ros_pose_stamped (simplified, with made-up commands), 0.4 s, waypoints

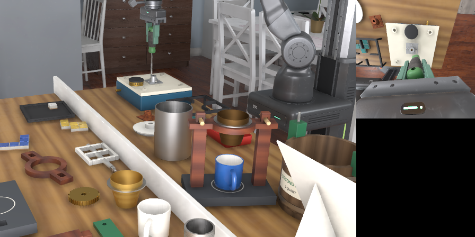R 443 -395 1015, 0 0 -100, 13 -99 0, 33. Base. Camera 1314 1323 1403, -47 -81 -34, -87 49 4
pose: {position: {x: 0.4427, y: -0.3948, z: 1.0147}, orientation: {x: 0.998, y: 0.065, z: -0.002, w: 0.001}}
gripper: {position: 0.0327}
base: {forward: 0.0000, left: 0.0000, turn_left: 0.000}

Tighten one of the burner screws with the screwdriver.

pose: {position: {x: 0.4395, y: -0.3970, z: 1.0150}, orientation: {x: 0.860, y: 0.510, z: 0.001, w: -0.002}}
gripper: {position: 0.0004}
